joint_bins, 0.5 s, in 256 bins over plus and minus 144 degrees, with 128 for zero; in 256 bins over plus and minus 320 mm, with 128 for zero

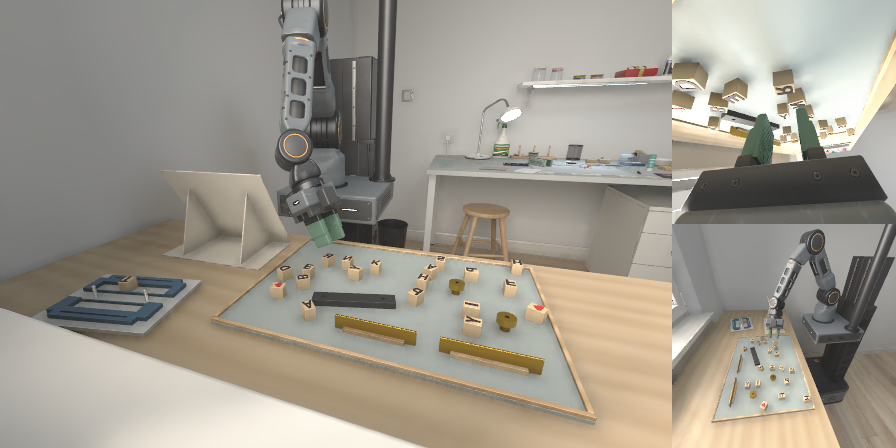R joints -11 26 128 67 26 58, 433 154 75, 15 45 -88, -95 32 0, 31. Torso joints 458. Base. Camera 996 361 312, -89 -31 -33, -32 95 -1

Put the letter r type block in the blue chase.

127 130 129 136 127 121 84 128 128 128 128
